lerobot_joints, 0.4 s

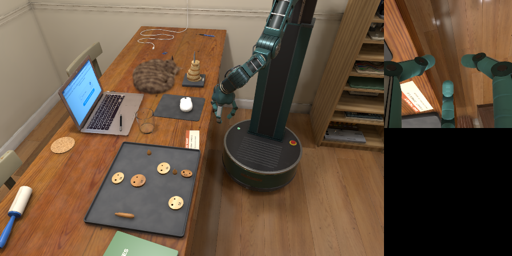R joints 11 28 65 -39 -102 -79, 490 -152 55, 1 0 -100, 46 89 0, 45, tips 0 -31 152, 27 16 153, -27 15 152. Torso joints 707. Base. Camera 1396 124 827, -68 -32 -67, -41 91 -2
{"j1.pos": 11.4, "j2.pos": 27.8, "j3.pos": 65.2, "j4.pos": -39.2, "j5.pos": -102.3, "j6.pos": -79.5, "grip.pos": 30, "thumb_x.pos": 0.0, "thumb_y.pos": -30.7, "thumb_z.pos": 152.2, "index_x.pos": 26.9, "index_y.pos": 15.6, "index_z.pos": 152.5, "middle_x.pos": -26.6, "middle_y.pos": 15.3, "middle_z.pos": 152.2, "t1.pos": 707.1, "forward.pos": 0.0, "left.pos": 0.0, "turn_left.pos": 0.0}

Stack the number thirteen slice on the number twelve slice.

{"j1.pos": 11.4, "j2.pos": 28.1, "j3.pos": 64.5, "j4.pos": -39.2, "j5.pos": -102.2, "j6.pos": -79.3, "grip.pos": 31, "thumb_x.pos": 0.0, "thumb_y.pos": -30.5, "thumb_z.pos": 152.2, "index_x.pos": 26.8, "index_y.pos": 15.9, "index_z.pos": 152.4, "middle_x.pos": -26.3, "middle_y.pos": 14.9, "middle_z.pos": 152.0, "t1.pos": 707.1, "forward.pos": 69.4, "left.pos": 0.0, "turn_left.pos": 0.1}
